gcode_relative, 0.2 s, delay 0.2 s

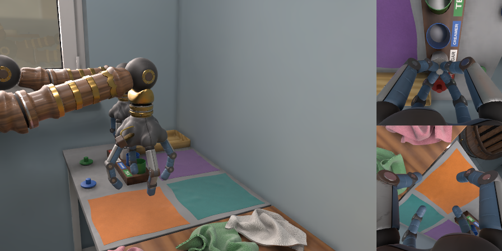R 602 -80 939, 0 0 -100, -14 99 0, 110, tips 0 -65 179, 65 0 178, 0 65 178, -64 0 179. L 629 380 874, 0 0 -100, -60 -80 0, 12, tips 0 17 176, 15 0 175, 0 -15 174, -16 0 175. Base. Camera 447 -871 1341, 32 90 -30, 95 -33 3

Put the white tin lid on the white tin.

T1 G91 G1 X0.0 Y0.0 Z0.0 A0.0 B0.0 C0.0 S110.0
T2 G91 G1 X0.1 Y1.1 Z-3.1 A0.0 B0.0 C0.0 S0.0
